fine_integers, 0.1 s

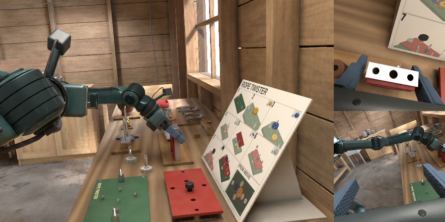R 468 -113 307, -18 98 -12, 98 17 -13, 110. L 693 337 89, 68 4 -73, 8 -100 2, 73. Base. Camera 665 -660 381, -1 98 -20, 100 0 -6
46827,-11259,30666,-12253,-12895,-9222,11000,69350,33669,8860,-29096,-1244,-11391,7300,0,0,0

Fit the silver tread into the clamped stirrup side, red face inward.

46833,-11256,30663,-12251,-12893,-9222,11000,69339,33708,8840,-29093,-1260,-11385,3300,1,-1,0
